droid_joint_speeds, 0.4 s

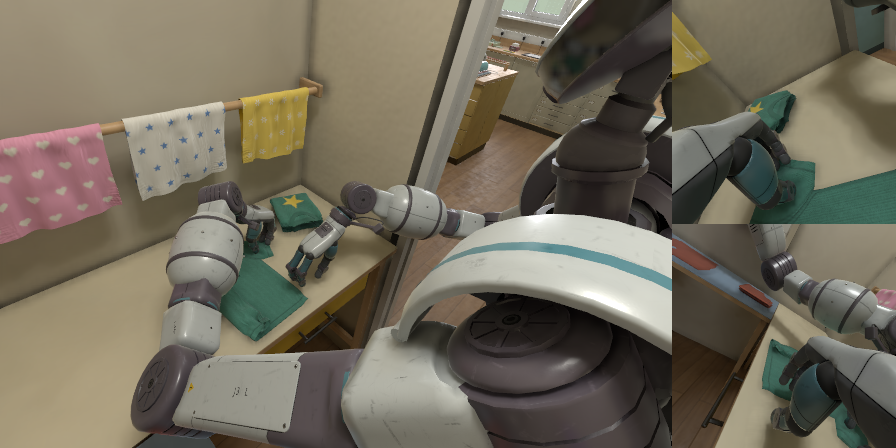R joints 39 42 -35 119 73 -65 -36, 523 -68 849, 3 18 -98, 18 97 18, 40, tips 21 28 153, 30 89 155, 6 88 155. L joints 67 19 -52 82 66 -68 -34, 737 -71 822, 0 -2 -100, -23 97 -2, 28, tips 21 -33 153, 30 -81 155, 6 -82 155. Torso joints 494. Base. Camera 116 413 1526, 46 -64 -61, -75 -65 12

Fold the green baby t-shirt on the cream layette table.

[0.00, 0.00, 0.00, 0.00, 0.01, 0.01, -0.01, 0.66, 0.000, 0.000, 0.000, 0.000, 0.000, 0.000, 0.000, 0.000, 0.000, -0.01, 0.02, 0.01, 0.02, 0.01, 0.00, 0.00, 0.89, 0.000, -0.011, 0.000, 0.000, 0.019, 0.001, 0.000, 0.017, 0.000, 0.000, 0.000, 0.000, 0.000]
